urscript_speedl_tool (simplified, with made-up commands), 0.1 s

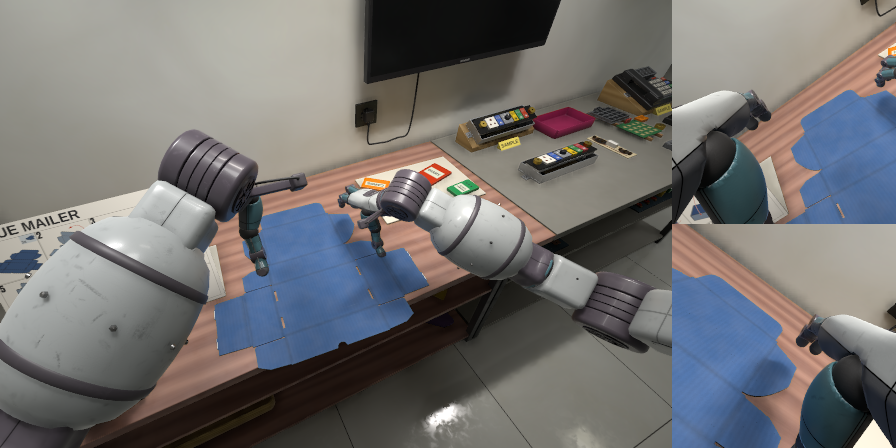R 46 634 636, -4 99 10, -46 -11 88, 119, tips 21 -41 133, 30 156 134, 6 157 134. L -169 431 431, 0 100 4, 33 4 -94, 119, tips 21 43 131, 30 -158 132, 6 -158 133. Base. Camera 697, -3 69 72, 100 4 0

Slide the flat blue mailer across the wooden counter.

right: speedl(in_tool([0.003, -0.004, 0.017, 0.00, 0.00, 0.00]), a=5)
right: rq_move(0)
right: set_thumb([0.000, -0.027, -0.021])
right: set_index([0.000, 0.012, -0.002])
right: set_middle([0.000, -0.008, 0.014])
left: speedl(in_tool([-0.032, -0.101, 0.201, 0.04, 0.01, 0.10]), a=5)
left: rq_move(0)
left: set_thumb([0.000, 0.000, 0.000])
left: set_index([0.000, 0.000, 0.000])
left: set_middle([0.000, 0.000, 0.000])
set_base([0.000, 0.000, 0.00])
